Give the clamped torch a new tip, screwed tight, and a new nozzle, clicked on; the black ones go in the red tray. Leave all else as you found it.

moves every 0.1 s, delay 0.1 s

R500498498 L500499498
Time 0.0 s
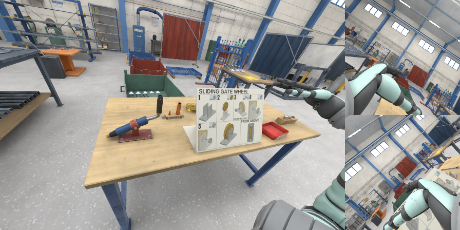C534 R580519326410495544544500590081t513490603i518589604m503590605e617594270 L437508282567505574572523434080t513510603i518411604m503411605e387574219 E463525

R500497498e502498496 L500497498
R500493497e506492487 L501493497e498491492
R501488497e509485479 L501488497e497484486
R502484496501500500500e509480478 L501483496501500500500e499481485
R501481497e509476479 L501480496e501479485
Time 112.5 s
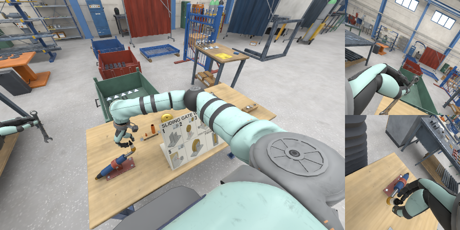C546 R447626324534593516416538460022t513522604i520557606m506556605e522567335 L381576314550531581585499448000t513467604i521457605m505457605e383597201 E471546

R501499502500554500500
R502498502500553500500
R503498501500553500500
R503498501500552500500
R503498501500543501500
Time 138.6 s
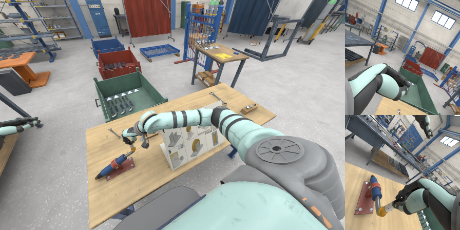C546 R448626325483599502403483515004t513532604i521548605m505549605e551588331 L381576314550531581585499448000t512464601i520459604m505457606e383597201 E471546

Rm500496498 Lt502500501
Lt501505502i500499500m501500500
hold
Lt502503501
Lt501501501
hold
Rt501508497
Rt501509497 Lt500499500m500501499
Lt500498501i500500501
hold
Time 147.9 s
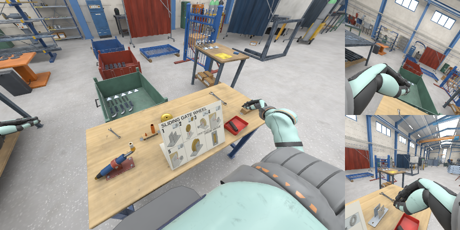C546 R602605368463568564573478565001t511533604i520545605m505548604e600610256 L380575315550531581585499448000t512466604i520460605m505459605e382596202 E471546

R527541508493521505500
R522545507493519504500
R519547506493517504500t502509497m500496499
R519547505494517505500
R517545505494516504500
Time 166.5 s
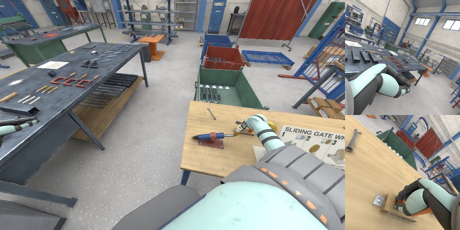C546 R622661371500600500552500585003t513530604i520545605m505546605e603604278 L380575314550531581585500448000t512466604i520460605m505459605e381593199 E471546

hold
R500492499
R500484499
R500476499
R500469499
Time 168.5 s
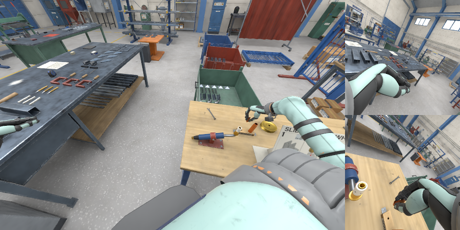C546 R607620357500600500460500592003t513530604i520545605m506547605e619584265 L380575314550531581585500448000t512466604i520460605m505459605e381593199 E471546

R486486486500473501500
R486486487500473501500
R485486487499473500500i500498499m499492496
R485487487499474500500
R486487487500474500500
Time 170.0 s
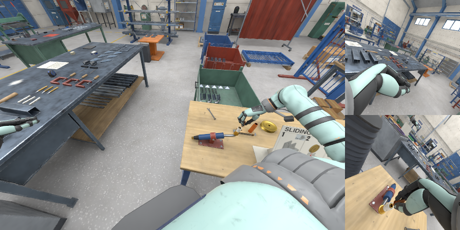C546 R591613343500600500402500518003t513530604i520545605m506546605e622577270 L380575314550531581585500448000t512466604i520460605m505459605e380593199 E471546

hold
R499504499502500500500
R499509499504500500500
R499507499
R499504499
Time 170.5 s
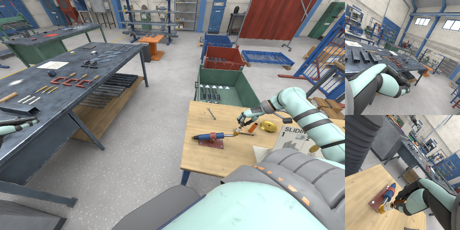C546 R591615343500600503402499518003t513530604i520545605m506546605e621580269 L380575314550531581585500448000t512466604i520460605m505459605e381593199 E471546

R500504499
R500503499
R500502499
hold
hold
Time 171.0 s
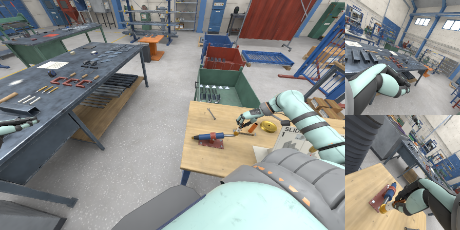C546 R591617343500600504402499518002t513530604i520544605m506546605e621581269 L380575314550531581585500448000t512466604i520460605m505459605e381593199 E471546

R500500501
R500499501
R499499500
R498500500
R498500499
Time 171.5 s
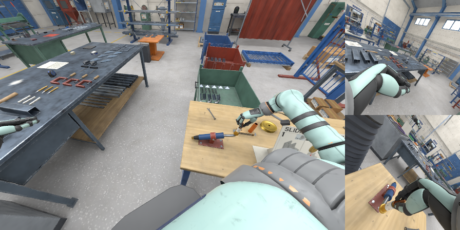C546 R591617344500600504402499518002t513530604i520544605m506546605e620581269 L380575314550531581585500448000t512466604i520460605m505459605e381593199 E471546

R499499498
R500500497
R501500497
hold
R502500499
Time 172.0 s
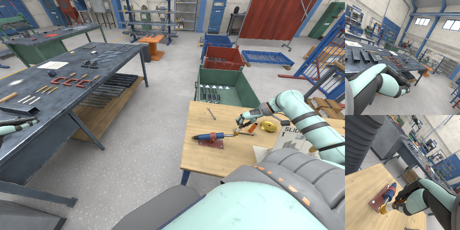C546 R591617343500600504402499518002t513530604i520544605m506546605e621581269 L380575314550531581585500448000t512466604i520460605m505459605e381593199 E471546

hold
R502500500
R502500500
R502500501
R501500501
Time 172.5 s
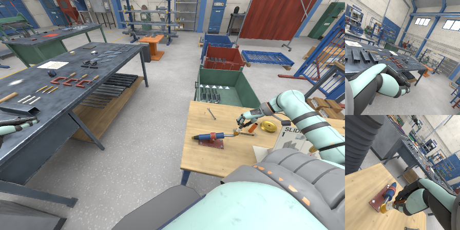C546 R591617343500600504402499518003t513530604i520544605m506546605e621581269 L380575314550531581585500448000t512466604i520460605m505459605e381593199 E471546

R500500501
R499500501
hold
R498499500
R498500499
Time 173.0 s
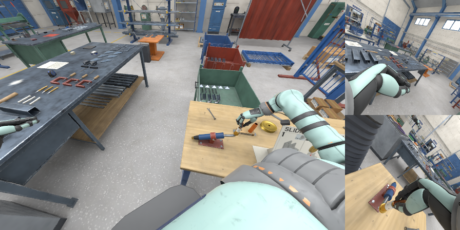C546 R591617344500600504402499518002t513530604i520544605m506546605e620581270 L380575314550531581585500448000t512466604i520460605m505459605e381593199 E471546

hold
R500500499
R501501498
hold
hold
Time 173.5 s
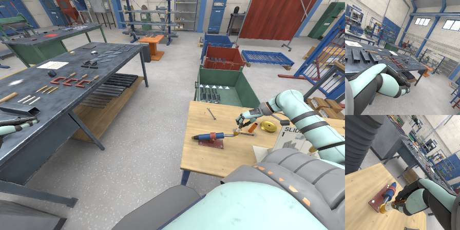C546 R591617344500600504402499518002t513530604i520544605m506546605e620581269 L380575314550531581585500448000t512466604i520460605m505459605e381593199 E471546

hold
hold
hold
R501500499
R501499500
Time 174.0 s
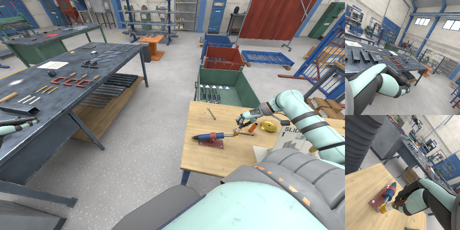C546 R591617343500600504402499518002t513530604i520544605m506546605e620581269 L380575314550531581585500448000t512466604i520460605m505459605e381593199 E471546

R500499500
R500498498
R500498497
R499498499
R498497500
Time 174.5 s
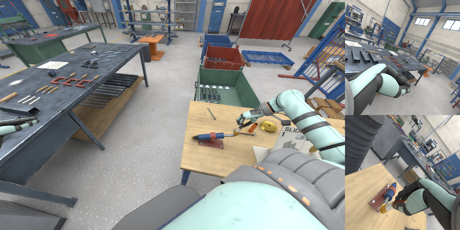C546 R591617343500600504402499518002t513530604i520545605m506546605e621581269 L380575314550531581585500448000t512466604i520460605m505459605e381593199 E471546

R498497500
hold
R499499500t501510497
R500500500
R500500499
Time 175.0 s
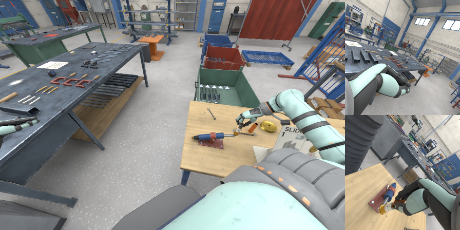C546 R590617343500600504402499518002t513530604i520545605m506546605e621581269 L380575314550531581585500448000t512466604i520460605m505459605e381593199 E471546

R500500499
R500500499
hold
hold
R500499500
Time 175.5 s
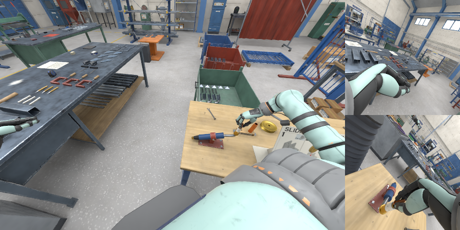C546 R590617343500600504402499518002t513531604i520545605m506546605e621581269 L380575314550531581585500448000t512466604i520460605m505459605e381593199 E471546

R500498501
R501498501
R502497501
R501497500
hold
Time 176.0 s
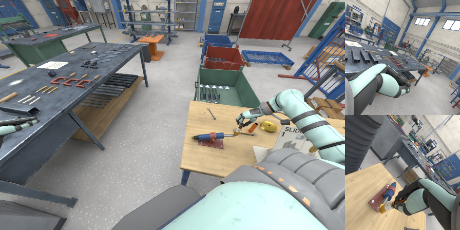C546 R591617344500600504402499518002t513531604i521545605m506546605e620581269 L380575314550531581585500448000t512466604i520460605m505459605e380593199 E471546

R500499499
R500500499
hold
R499500499
R499500499
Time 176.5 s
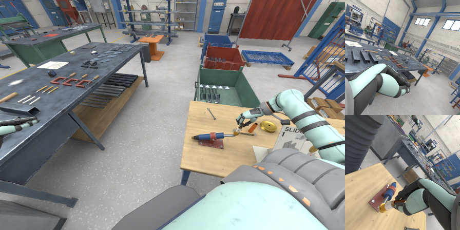C546 R591617344500600504402499518002t513531604i521545605m506546605e620581269 L380575314550531581585500448000t512466604i520460605m505459605e381593199 E471546

R500500499
R500500500
R500500500
R500500499
R500500499
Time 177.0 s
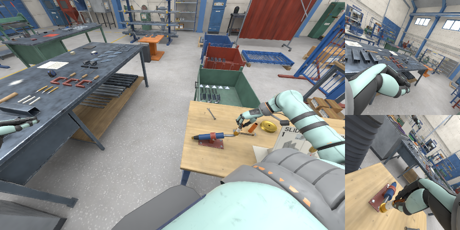C546 R591618344500600504402499518002t514531604i521546605m505545604e620581270 L380575314550531581585500448000t512466604i520460605m505459605e381593199 E471546

R500501499
hold
R500501499
Rt499510496
hold
R500500500
R500499499
R500498499
hold
R500498500
R499497498
hold
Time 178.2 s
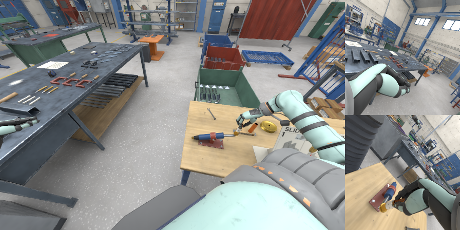C546 R591618344500600504402499518001t514532604i521546605m505544604e620581269 L380575314550531581585500448000t512466604i520460605m505459605e381593199 E471546

R499498499
R500499499
Rt498509497i498496499m499495498
R499500500
R500501500
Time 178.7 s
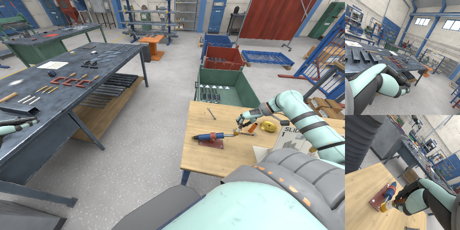C546 R591618344500600504402499518001t514532604i521546605m505544604e620581269 L380575314550531581585500448000t512466604i520460605m505459605e381593199 E471546

R500501500
R499501500
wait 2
Rt498509496i499495498m501497498
R500500499
hold
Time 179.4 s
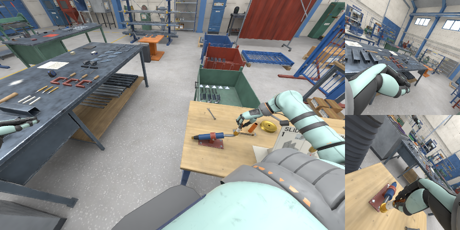C546 R591618344500600504402499518000t513531604i520546605m504543604e620582270 L380575314550531581585500448000t512466604i520460605m505459605e381593199 E471546

R500500499
R500500499
hold
R499499498
R499498499
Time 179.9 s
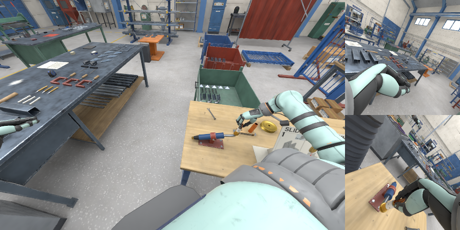C546 R591618344500600504402499518001t513531603i521546605m505544604e620582269 L380575314550531581585500448000t512466604i520460605m505459605e381593199 E471546

R499499500
hold
R500500500
hold
R499501499
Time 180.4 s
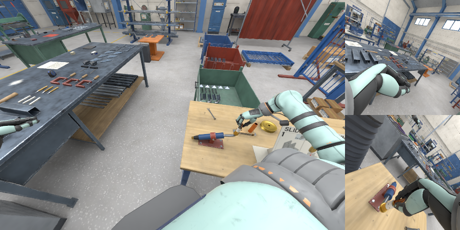C546 R591618344500600504402499518001t513531603i521546605m505544604e620582270 L380575314550531581585500448000t512466604i520460605m505459605e381593199 E471546

R499500500
R499499501
R500499500
hold
R500500500
hold
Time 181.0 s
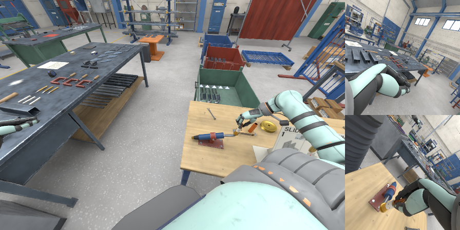C546 R591618344500600504402499518001t513531603i521546605m505544604e620581270 L380575314550531581585500448000t512466604i520460605m505459605e381593199 E471546

R500501500
R500500501
R500499501
R500499500
R500500500
hold
R500501500
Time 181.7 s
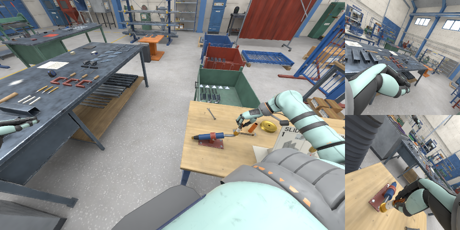C546 R591618344500600504402499518001t513531603i521546605m505544604e620581270 L380575314550531581585500448000t512466604i520460605m505459605e381593199 E471546

hold
R502499500
R501499500t497509497m499497499
hold
R500500500
R500501501
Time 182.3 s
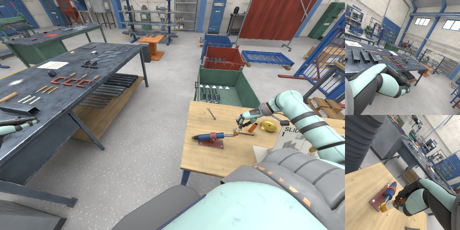C546 R591618344500600504402499518001t513532603i521546605m504544604e620581270 L380575314550531581585500448000t512466604i520460605m505459605e381593199 E471546

R499501500
R500501500
R501499500
hold
R500500500
hold
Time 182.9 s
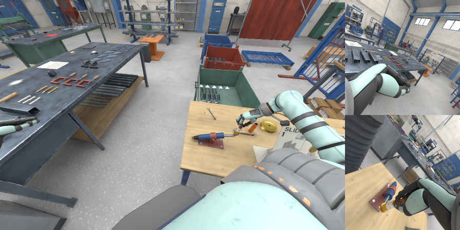C546 R591618344500600504402499518000t512532603i520546605m504544604e620581270 L380575314550531581585500448000t512466604i520460605m505459605e381593199 E471546

R500501500
hold
R500500500
R500499499
hold
R500498498
R498497498
hold
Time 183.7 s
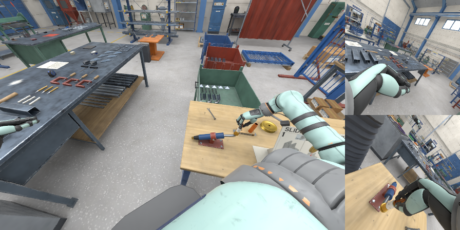C546 R591618343500600504402499519000t512532603i520546605m504544604e620581269 L380575314550531581585500448000t512466604i520460605m505459605e381593199 E471546

R498497498
R498496498
R499497499
R499498499
R499499499i498494497
R499500499
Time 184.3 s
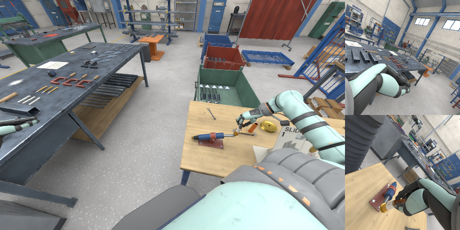C546 R591618344500600504402499518001t512531603i520546605m504544604e620581269 L380575314550531581585500448000t512466604i520460605m505459605e380593199 E471546

hold
R499500499
R498500498
R497499499
R499498500
R500498500t498510497i499495499m501499500
R499499500
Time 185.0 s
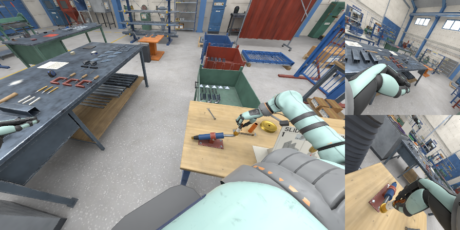C546 R591618344500600504402499518001t512531603i520545605m504543604e620581269 L380575314550531581585500448000t512466604i520460605m505459605e380593199 E471546

R499500500
R499501500
hold
R498499500
R498499501
R499499501
R500499500
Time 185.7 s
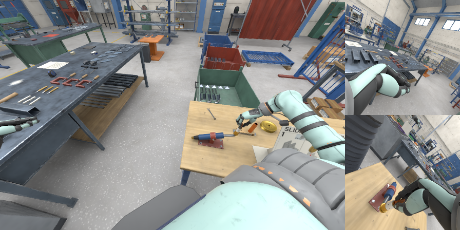C546 R591618344500600504402499519001t513531604i520545605m505543604e620581270 L380575314550531581585500448000t512466604i520460605m505459605e380593199 E471546

R500500500
R499501501
R499501500
R500501499
hold
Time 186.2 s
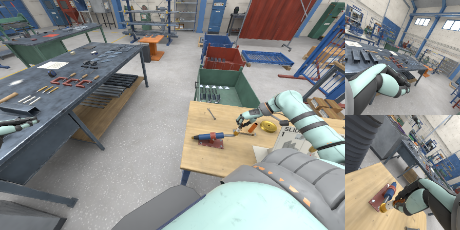C546 R591618344500600504402499519001t513531604i520545605m505544604e620581270 L380575314550531581585500448000t512466604i520460605m505459605e380593199 E471546

R500500499
hold
R499500500
R499499501
R499498501
R499499500
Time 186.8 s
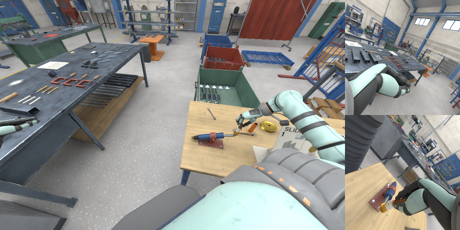C546 R591618344500600504402499518001t513531604i520546606m505544605e620581270 L380575314550531581585500448000t512466604i520460605m505459605e380593199 E471546

hold
R499500500
hold
R500501500
hold
R500499501
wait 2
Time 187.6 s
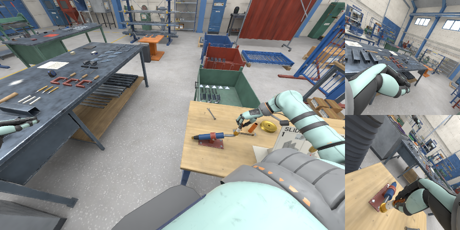C546 R591618344500600504402499518001t513531604i520546606m505544605e620581270 L380575314550531581585500448000t512466604i520460605m505459605e381593199 E471546

R500500500
R500501500
hold
R500500501
R501499502
hold
R500500500
R500501500
hold
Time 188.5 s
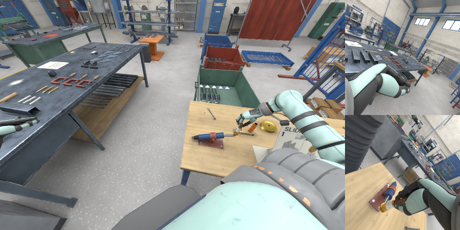C546 R591618344500600504402499518001t513532604i520546606m505544605e621581270 L380575314550531581585500448000t512466604i520460605m505459605e381593199 E471546

R500501500
hold
R501500501
R502499501
R502499502
R502498501
R501498500
R500499499
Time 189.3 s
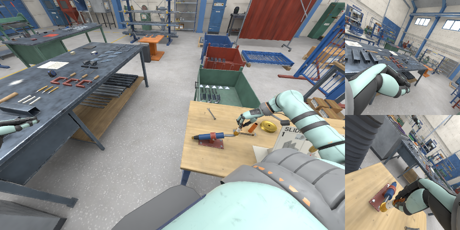C546 R592618344500600504402499518001t512533604i521547606m505545605e621581270 L380575314550531581585500448000t512466604i520460605m505459605e381593199 E471546

R500500499t499507497i498492497m500496498
R501501500
R501501499
hold
R502499499
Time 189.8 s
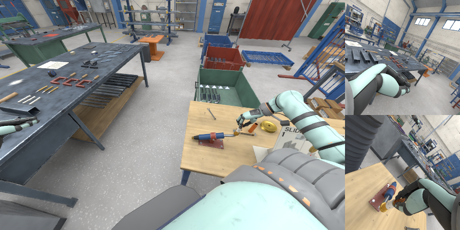C546 R592618344500600504402499518001t513532603i521546606m505544605e621581269 L380576314550531581585500448000t512466604i520460605m505459605e381593199 E471546

hold
R502499498
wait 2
R502499498500502500500
R502499498500506500500
R502500498500510500500
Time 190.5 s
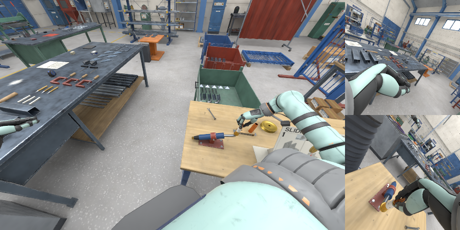C546 R592618344500600504402499521001t513532603i521547606m505545605e621581269 L380576314550531581585500448000t512466604i520460605m505459605e381593199 E471546

R502500498500514500500
R502500498500517500500
R502500498500519500500
R503500498500519500500
R503500498500518500500
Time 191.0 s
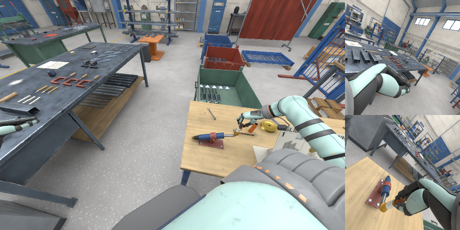C546 R592618344501600504413499549001t512533603i521546606m505546605e621583262 L380576314550531581585500448000t512466604i520460605m505459605e381593199 E471546

R502500498500518500500t501506498i498494498m499494497
R502500498499518500500
R503500498499516500500i498492497
R503500499500513500500
R503500499500508500500i498493497
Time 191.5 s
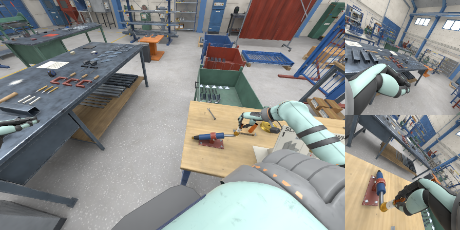C546 R592618343502600503433499574000t512533603i521546606m505546605e620584256 L381576314550531581585500448000t512466604i520460605m505459605e381593199 E471546

Rt502506498i497492496
R503500499500501499500i497493497
hold
hold
R503500499500509500500
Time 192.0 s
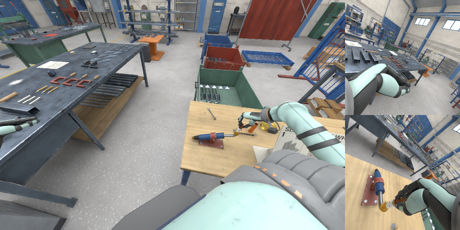C546 R592618343502600503436499577000t512533603i521547606m504545605e620584255 L381576314550531581585500448000t512466604i520460605m505459605e381593199 E471546

R502500499500519500500
R502500498500530500500e496506490
R503500498500538500500
R502500498500541500500e495510498
R502501498500540499500
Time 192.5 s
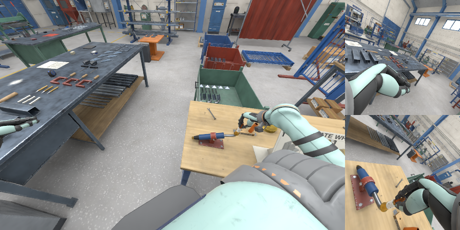C546 R592618343503600502482499598000t513533603i521547606m504545605e619586251 L381575314550531581585500448000t512466604i520460605m505459605e381593199 E471546

R503500499500533500500
R503500499500524500500
R503500499500513500500
R504500498500505500500
hold
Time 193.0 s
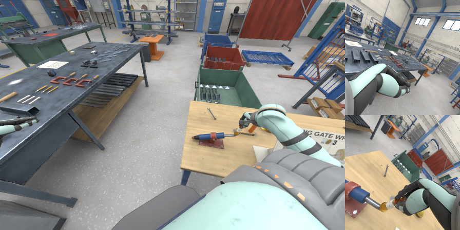C546 R592618343504600501526498596000t513533603i521547606m504544604e618589255 L381575314550531581585500448000t512466604i520460605m505459605e381593199 E471546

hold
R502499499500500500500
hold
Ri497490496
Ri497492497
Rt500505499i498493498m500497499
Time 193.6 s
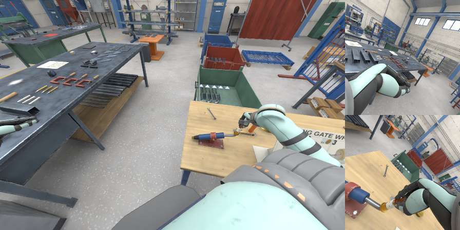C546 R591618343503600501527498596000t513533603i521547606m504544604e617589255 L380575314550531581585500448000t512466604i520460605m505459605e381593199 E471546

Rt500502499i499497499m500499499
R503500498499499499500t500500499i501500500m500501500
Rt500499500i500501500m500501500
R503500498499498500500t500498500i500502500m500502500
R503500499498491500500t500497500i499502499m500503500
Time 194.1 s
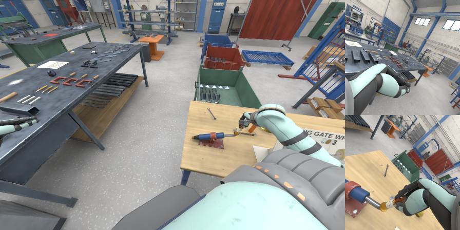C546 R591618343504600500526499597002t513532603i522548606m504545605e618589255 L381575314550531581585500448000t512466604i520460605m505459605e381593199 E471546

R502500500497482500500t500495500i499504499m500505500
R502500500495470501500t500492501i500508499m500509501
R501499500492458500500t500494501i499508499e510480505
R500498501492451499500t500496501i498507499m501506500e508483515
R499498502492450498500t500498501i498502500m501503500
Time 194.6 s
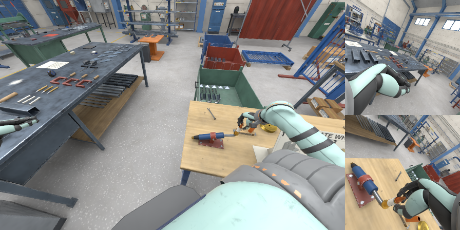C546 R592618343505600493480508598018t513524604i521557605m504554605e621582256 L380575314550531581585500448000t512466604i520460605m505459605e380593199 E471546

R498498502493450496500i500499501e505484529
R498498501493450495500t500499500i500497501
R498498500494451493500
R498499499496451492500e499488530
R498499498498451492500
